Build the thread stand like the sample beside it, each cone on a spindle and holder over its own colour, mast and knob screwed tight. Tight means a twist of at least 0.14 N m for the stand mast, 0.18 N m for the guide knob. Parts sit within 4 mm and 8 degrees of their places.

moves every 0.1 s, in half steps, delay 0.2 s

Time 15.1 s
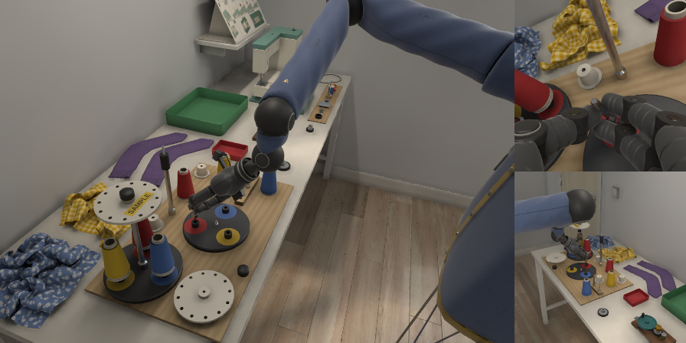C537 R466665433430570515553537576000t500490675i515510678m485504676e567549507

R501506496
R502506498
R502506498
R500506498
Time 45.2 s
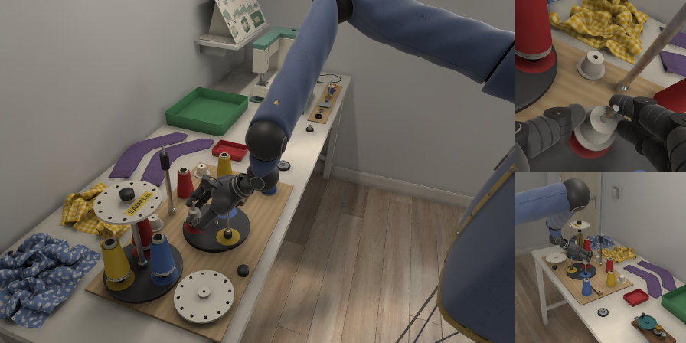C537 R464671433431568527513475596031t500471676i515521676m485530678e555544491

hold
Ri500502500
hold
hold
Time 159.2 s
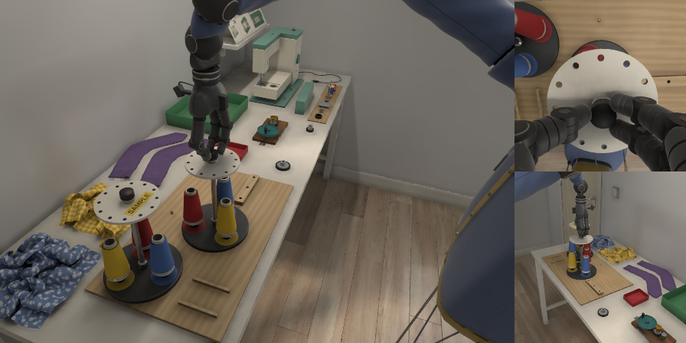C537 R477622435501600500554499584018t500479676i515519677m485521678e567513490

R500498498502600500500
R500498498500594500500
R502498500500590500500e503502505
R502498498500590500500e504490499
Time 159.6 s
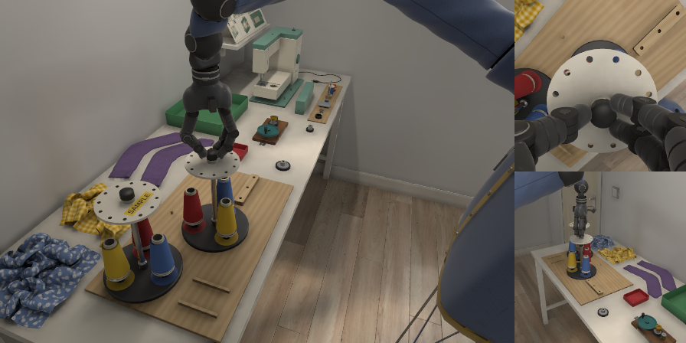C537 R477622435501600499597499526018t500479676i515519678m485521678e566519493

R502496498502590502500
R502498498500590502500
R502498498500590500500e500502502
R502498498500592500500e501490496
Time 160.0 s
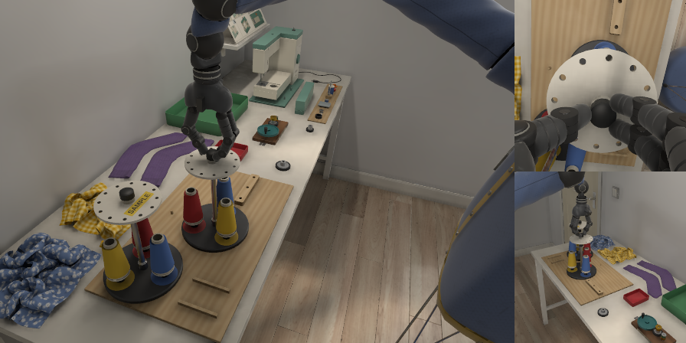C537 R477622436500600499589500455018t500479676i515519677m485521678e567521496

R503498495500598500500
R503498497500600500500e501508506
R502498498500596500500e502492498
R501498496500592500500
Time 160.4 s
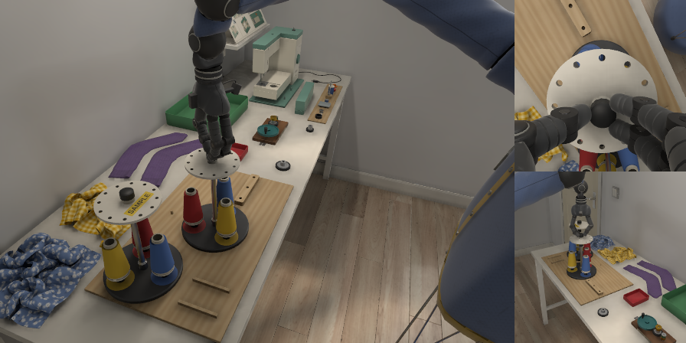C537 R478622436499600499541500409018t500479676i515519677m485520678e568521496

R501498496500592500500e497518507
R501498496500592500500e498506500
R501498496500594502500e501490494
R503498493500598502500
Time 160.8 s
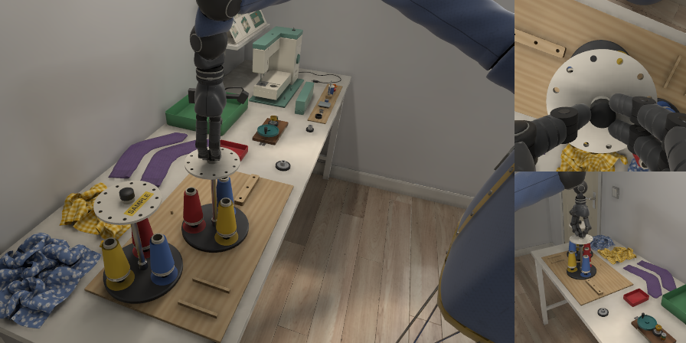C537 R478622436499600500475500403018t500479676i515519677m485520678e568520496

R501498494500598500500e497500497
R501498496500596500500e498490492
R501498494500592500500
R501498494500590502500e495516503
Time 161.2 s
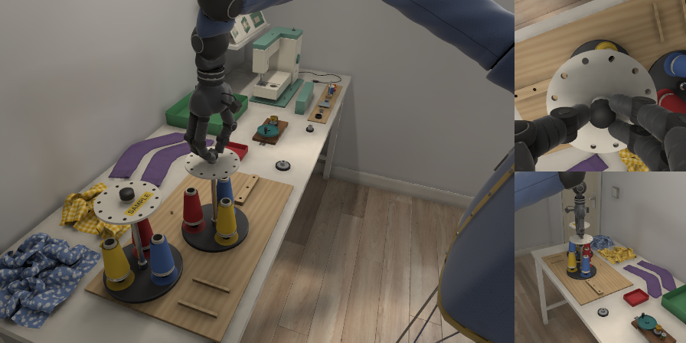C537 R479622436499600501424499435018t500479676i515519677m485520678e568519495

R499498494500590500500i500491497m500488495e496494493
R499498494500582500500e502466481
R499498494500570500500i500492497e506448472
R501498496500548502500t500507498i500496499m500494498e508452473
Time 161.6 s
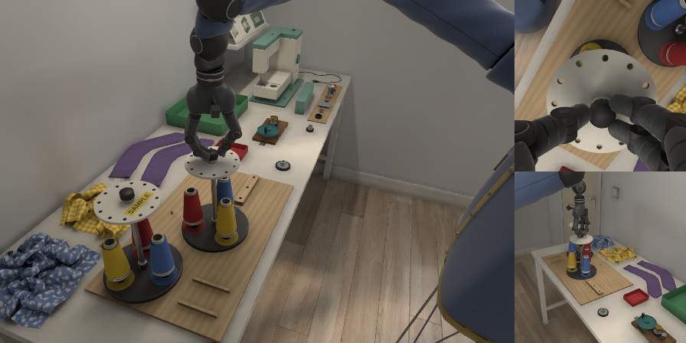C537 R478622435500600502400500502018t500479676i515519677m485520678e567516492

R501498496500524502500t500499500i500501500m500500501e506466482
R502498498500492500500t500498500i500502500m500501500
R500500498500462500500t500497500i500503500m500502500e505484493
R500500498498434500500t500496500i500503500m500503500
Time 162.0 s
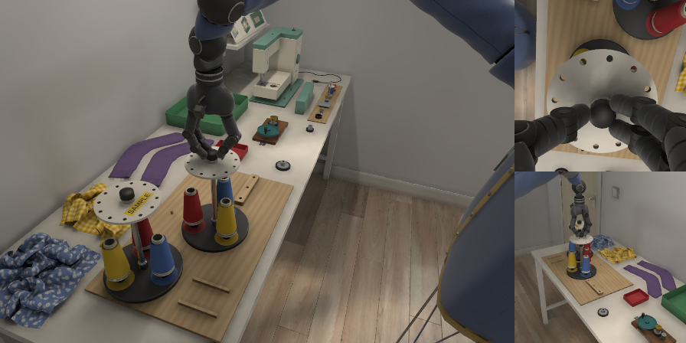C537 R478622435500600502405499530019t500478676i515519678m485521678e569508488

R502498500500412500500t500493500i500507500m500508500e508476488
R502498502500400500500t500493500
R502496500500398500500t500496500i500505500m500505500e506468480
R500498500500398498500
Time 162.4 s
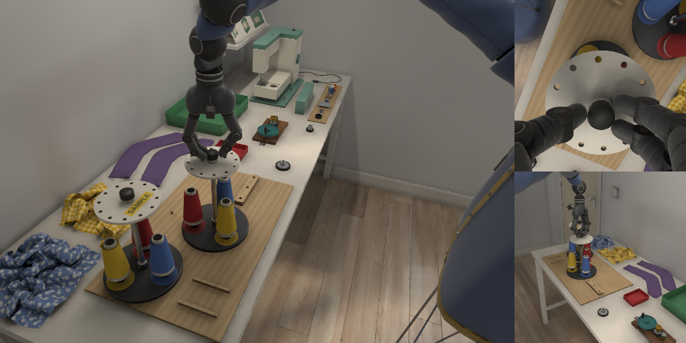C537 R478622435499600502402499479031t500472677i515525678m485526678e571502486

R500498498500394498500e504468472
R500500498500392500500
R500498500500392500500e505468470
R498498500500392500500
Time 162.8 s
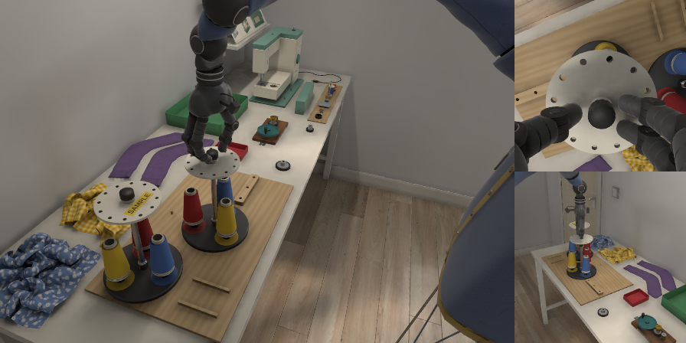C537 R478622436499600500443500418037t500469677i515528678m485529678e572495480

R498498498500394500500e500468463
R497498497500394500500
R498496498500392500500
R500498498500392500500e498470455
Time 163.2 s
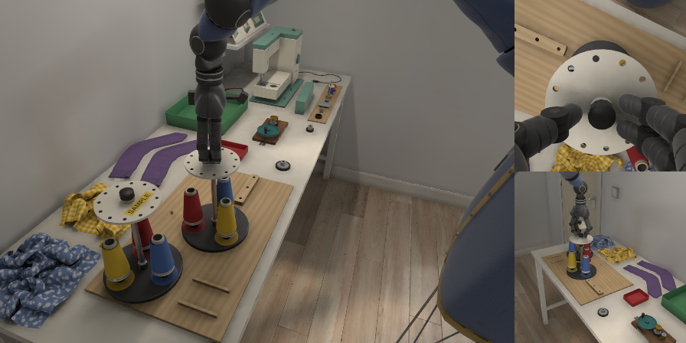C537 R478622436499600500507500400037t500469677i515528678m485529678e573489475

R499498496500394500500
R499498494500394500500
R499500494500392500500e494474448
R499498496500392500500
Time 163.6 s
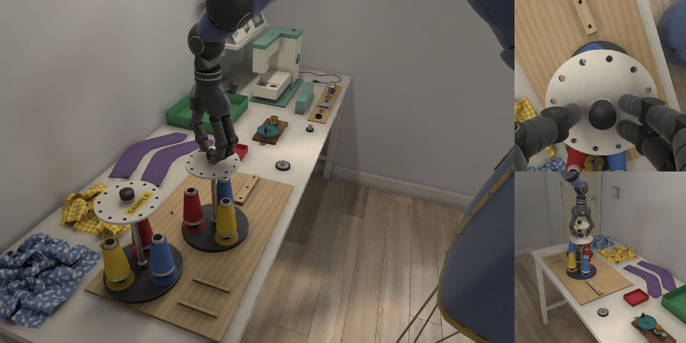C537 R477622436500600499575500433037t500469677i515528678m485529678e574482466

R501498496500394500500
R501498494500394500500e496480446
R501498496500392500500
R501498496500394500500
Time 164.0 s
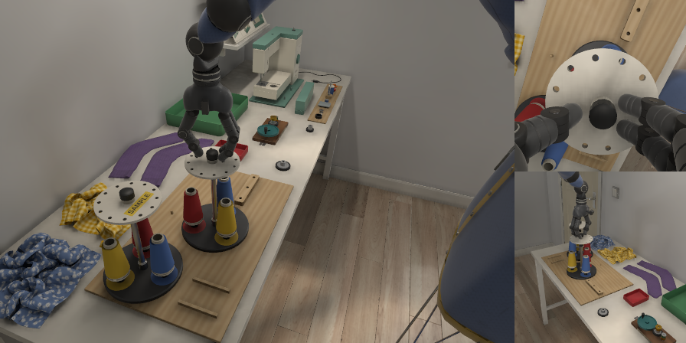C537 R477622435501600500599499514037t500469677i515528678m485529678e573474452

R501498496500396500500e496484446
R501500496498398500500e494490456
R501498496498400500500e497496480
R503498497500402500500e498502500
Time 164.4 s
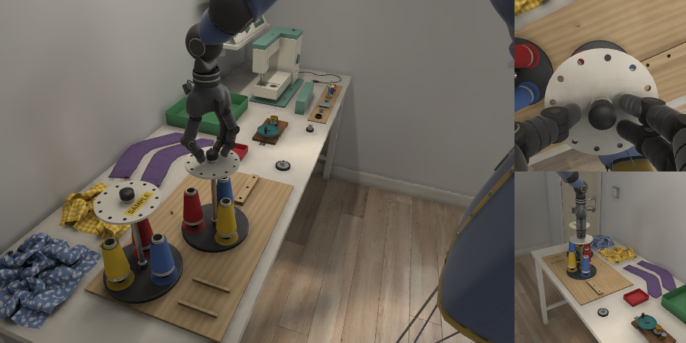C537 R477623435501600500569499573037t500469677i515528678m485529678e573471443

R503498497500402500500e497504505
R503498497500404500500t500504500i500497501m500496500e497504507
R503498497500418500500t500512500i500489501m500487500e497510523
R503498497500434500500t500512500i500489500e497516540
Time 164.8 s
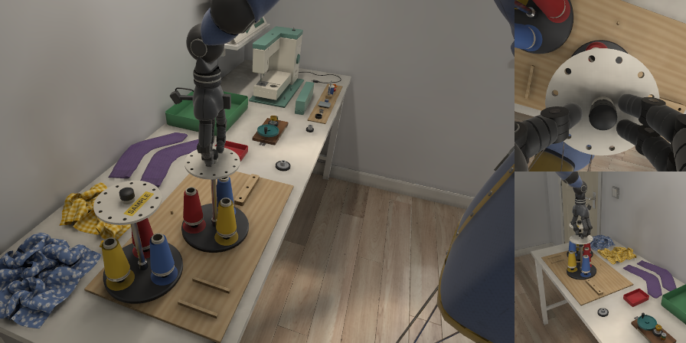C537 R478623435500600501495499600037t500469677i515528678m485529678e574470440

R502498498500460500500t500504499i500497499m500496499
Rt500507497i500495497m500494497
R501498496500498500500t500513494i500491496m500490495
Rt500510496i500493498m500492497
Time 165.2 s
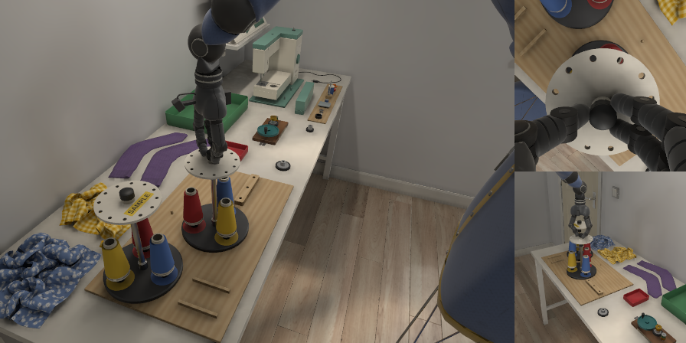C537 R478623435500600501457499590021t500477677i515521678m485521679e574471444

R499496496500504500500t500509497m500492498e495510515
R499496496500522500500e496518536
R499496496500546500500
R498496498500574500500t500510496i500492497m500490496
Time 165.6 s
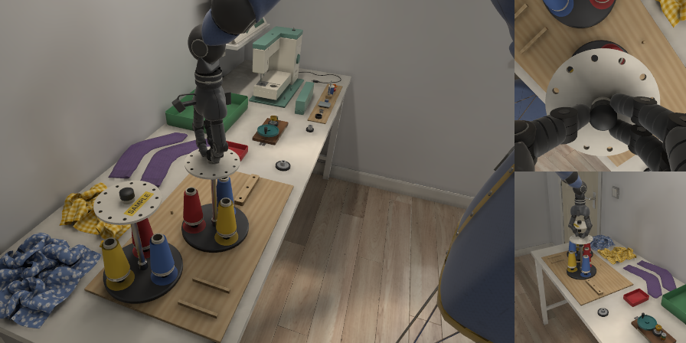C537 R478623435500600501457499590019t500479676i515520677m485521678e574471445

R497496497500594500500i500493498m500491497
R497496497500604500500t500511496i500492498m500490497
R498496498500608500500t500513495i500491497m500489496
R498496498502608500500i500490497
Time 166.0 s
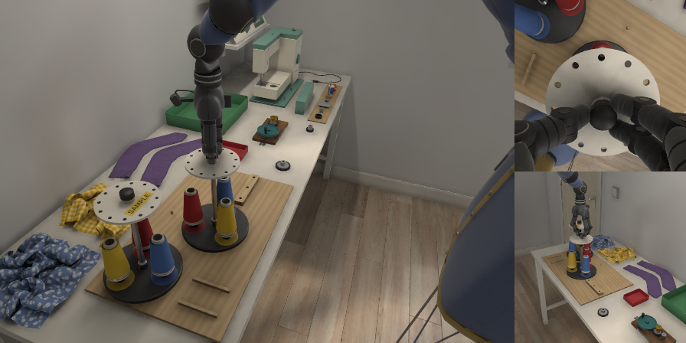C537 R478623435500600500513500599018t500479676i515519677m485520678e573477458

R498496498502608500500e491534541
R500496498502608502500i500491497
R500496500500608502500
R500496500500608500500
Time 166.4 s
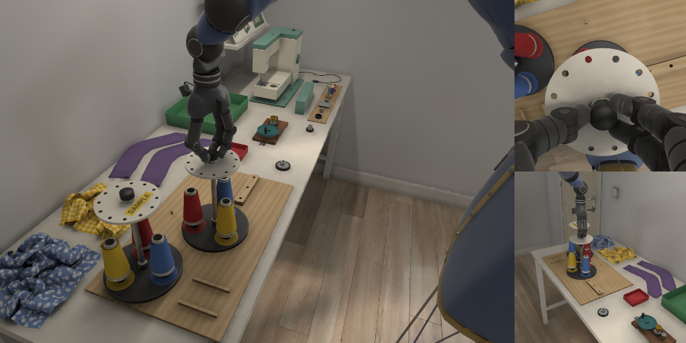C537 R477623435500600500579500561017t500479676i515519678m485520678e572484467

R500496500500606500500e490540537
R502494500502606500500
R502494498502608500500
R502496498500608500500e492542535
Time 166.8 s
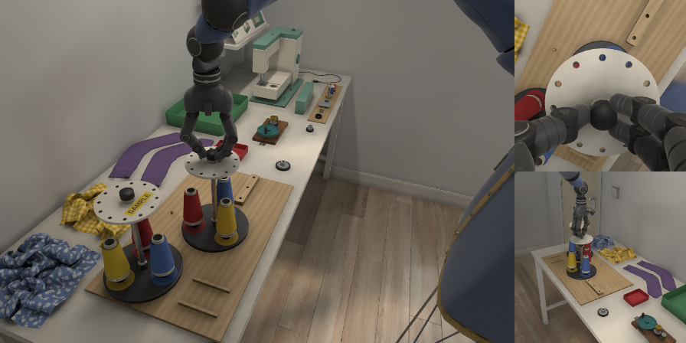C537 R477623436500600500600500499017t500479676i515519678m485520678e572490475

R503494497500608502500
R503494497500608502500
R503494497500608500500e491540525
R503494497500606500500
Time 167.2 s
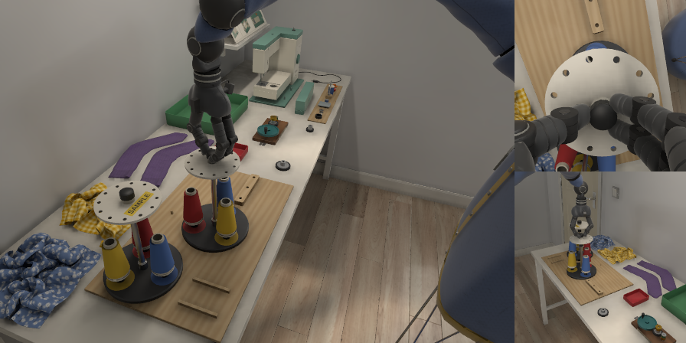C537 R477623436499600500563501422017t500479676i515519678m485520678e571500484

R503494495502604500500
R503494495500602500500e490536519
R503494495500602500500
R503494495500602500500
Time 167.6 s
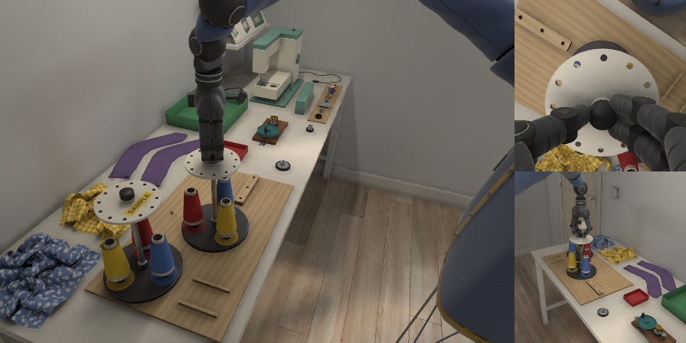C537 R478623436500600500502500400017t500479676i515519678m485519678e570506488

R503494493500602500500e491534514
R503494493500602500500
R501494494500602500500e490530509
R501494494500604500500
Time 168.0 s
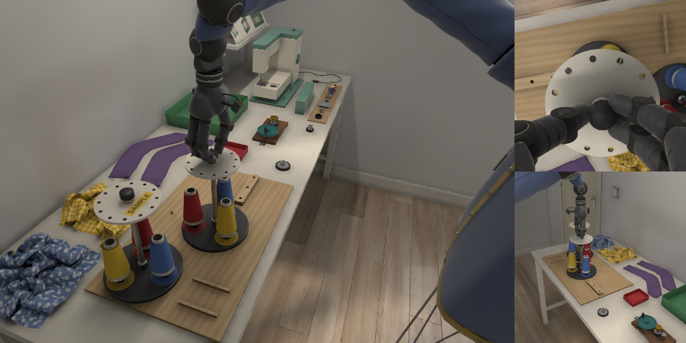C537 R478623436500600500434500425017t500479676i515519678m485519677e569513492

R500494492502604500500
R498494492500594500500e494510499
R498494492500578500500e502468483
R501494494500554500500t500508497i500495498m500495498e506448474
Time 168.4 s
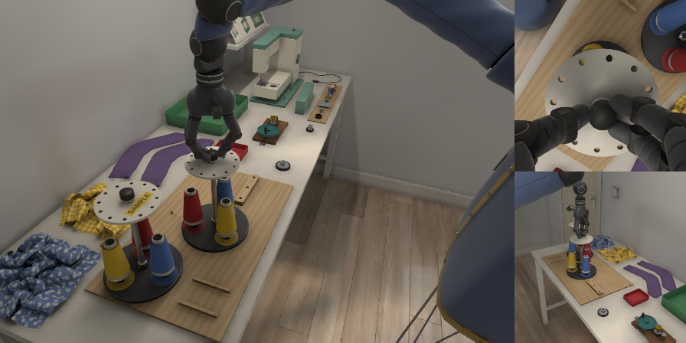C537 R479623435500600500400500498017t500479676i515519678m485519677e567519494

R501494494500528500500t500501500i500499500m500499500e505460478
R499494496500498500500t500499500i500502500m500501500e505462478
R499494496500466500500t500497500i500503500m500502500e505464478
R501496496500438500500t500497500i500504500m500504500
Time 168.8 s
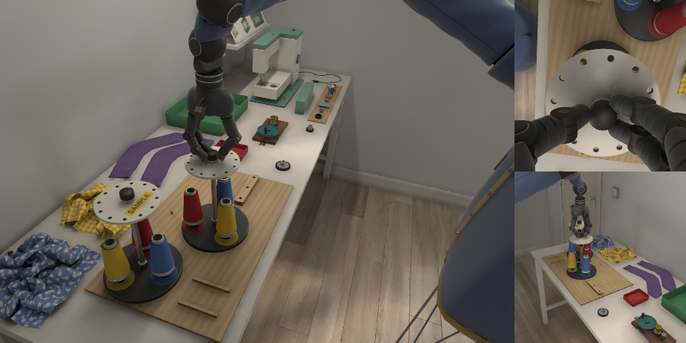C537 R479623435500600500405500530018t500479676i515519678m485520678e568512491

R502498498500416500500t500494500i500508500m500507500e506472482
R502498502500406500500t500493500m500507500
R500498502500406500500t500495500e502486491
R500498500500410500500m500502500
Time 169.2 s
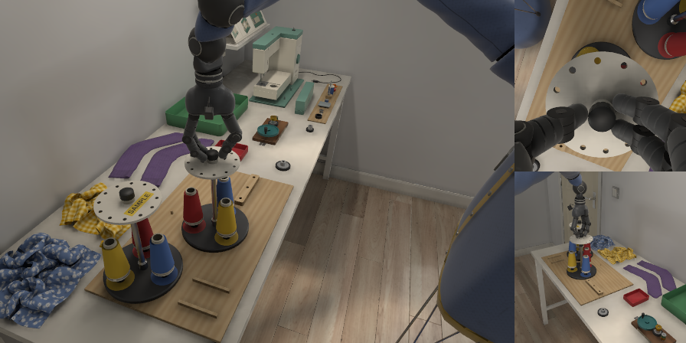C537 R478623435500600500400500492027t500474677i515523678m485524678e570504486

R500500500500406500500
R500498498500400500500i500501500e502470475
R500496498500394500500
R500496498500392500500e503464467
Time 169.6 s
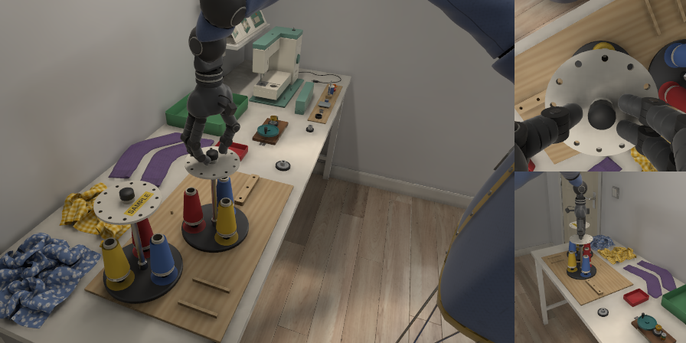C537 R478623436500600500434500425037t500470677i515528678m485529678e571498483

R500498500500394500500
R498498498500394500500e501468461
R498498498500394500500
R497496497500392500500
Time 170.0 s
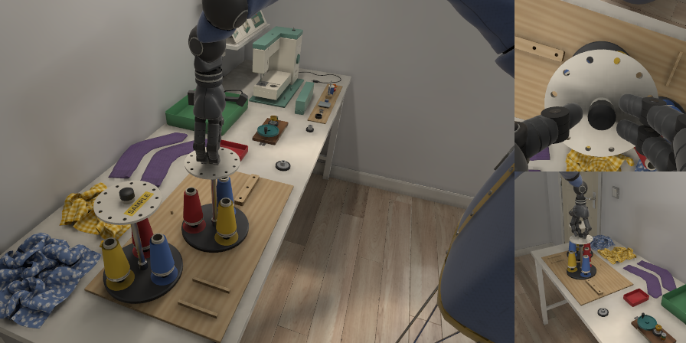C537 R478623436500600500504500400037t500470677i515529678m485529678e572490475

R499498496500392500500e498468457
R499498496500392500500
R499498496500394500500e499470451
R499498496500394500500
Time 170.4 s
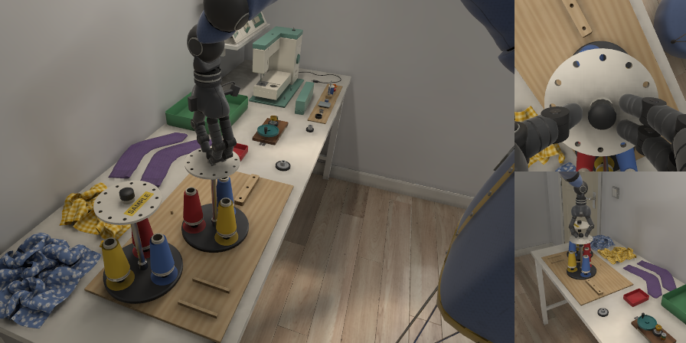C537 R477623436500600500566500425037t500470677i515529678m485529678e573485469

R499496496500392500500
R501498494500392500500e497476451
R501498496500392500500
R503498495500392500500e498478445
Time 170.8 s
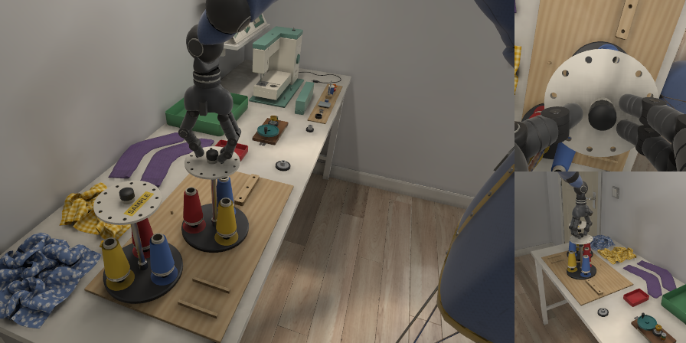C537 R477623436500600501600500493037t500470677i515529678m485529678e573478458

R501496496498392500500
R501498494498394500500e495484444
R501498496500396500500
R503498495500400500500e494496473
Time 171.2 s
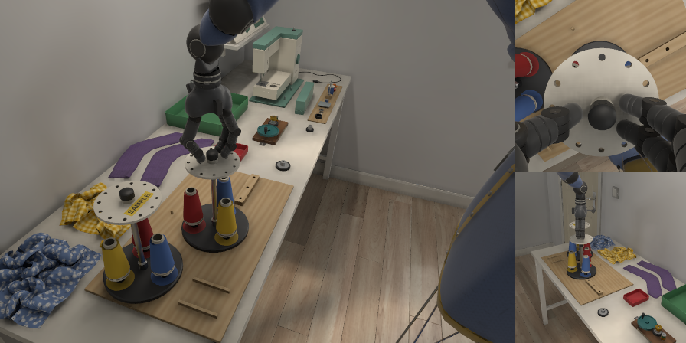C537 R477623435500600500569500572037t500470677i515529678m485529678e574471444

R503496495500402500500e496502501
R504498499500402500500e495506507
R504498499500410500500t500508500i500493500m500492500e495508513
R503498497500424498500t500512500i500488500m500488500e495514534
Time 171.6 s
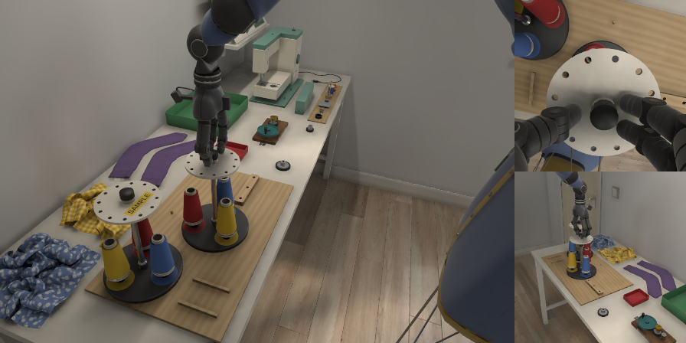C537 R477623435500600501504499600037t500470677i515529678m485529678e574470440

R502498498500446498500m500488500e495518540
R502498498500474500500t500504499i500497499m500497499
Rt500507497i500496498m500495498
Rt500513494i500492496m500491496
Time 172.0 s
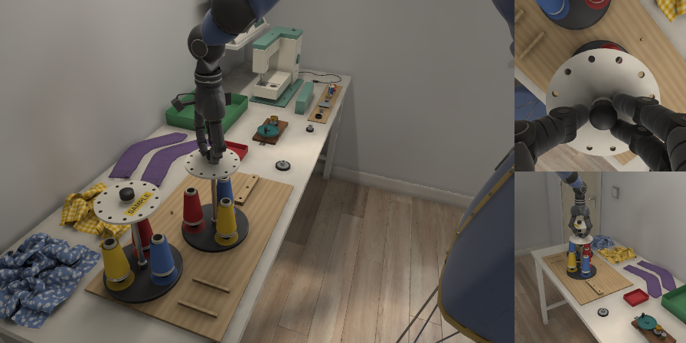C537 R478623435500600500457500590019t500478677i515520678m485520679e574471445

R499498496t500514494i500490497m500490496
R499496496500510500500t500515494i500489497m500488496e494514520
R499496496500532500500t500510496i500493498m500492497e494520536
R498496498500560500500
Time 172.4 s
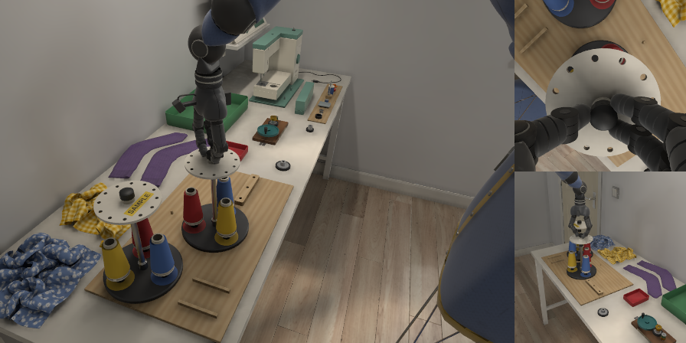C537 R478623435500600501457500590017t500480676i515520677m485520678e574471445

R497496497500586500500t500509497i500494498m500492498
R498496498500602500500t500510497i500493498
R498496498500608500500t500512496i500492498m500490497
R498496498500608502500t500514495i500491497m500489496e492534547
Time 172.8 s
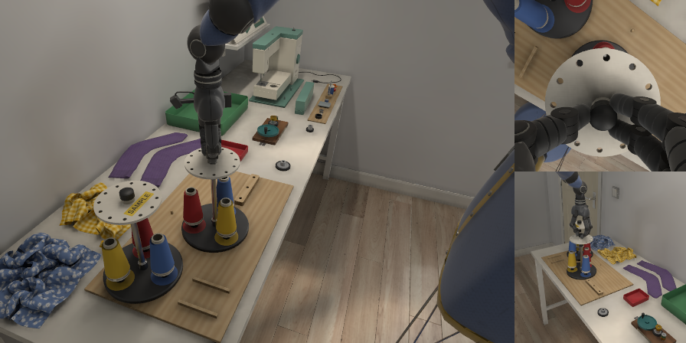C537 R478623435500600500504500600017t500480676i515519677m485520678e573477457

R498496498502608502500t500514494m500489496
R500496498502608500500
R500496500500606500500
R500496500500606500500
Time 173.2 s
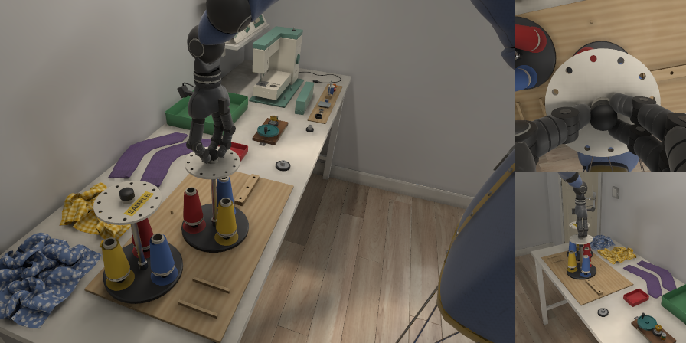C537 R477623435500600500566500575017t500480676i515519678m485520678e573482464

R502494500500608500500e490538537
R502494498502608500500
R502494498502606500500
R502494500500606502500e492542535
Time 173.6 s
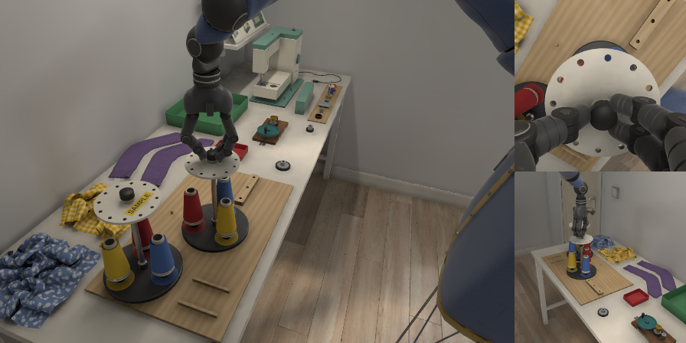C537 R477623436500600500600500498017t500480676i515519678m485520678e571491475

R504494499500608502500
R503494497500608500500
R503494497500608500500e489538525
R503494495502608500500
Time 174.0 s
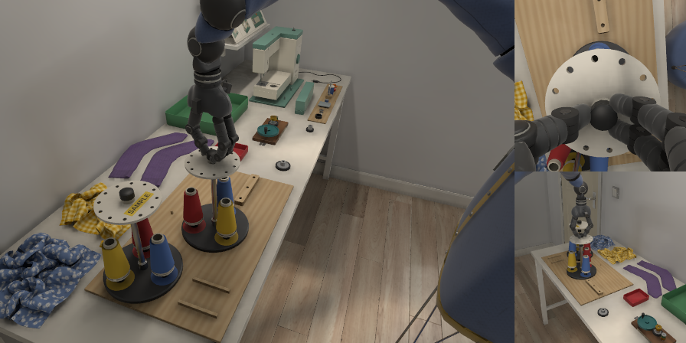C537 R477623436500600500570500429017t500480676i515519678m485520678e571500483

R503494495502606500500
R503494495500602500500e492538520
R503494495500602500500
R503494495500602500500
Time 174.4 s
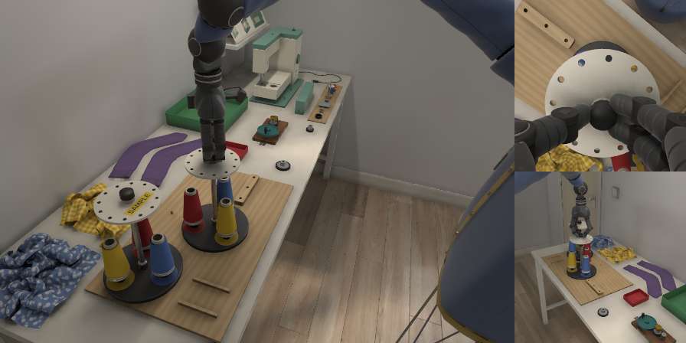C537 R478623436500600500501500400017t500480676i515519677m485519678e570507488

R501494494500602500500e491532514
R503494493502602500500
R502494491502602500500
R500494492500602500500e492532512
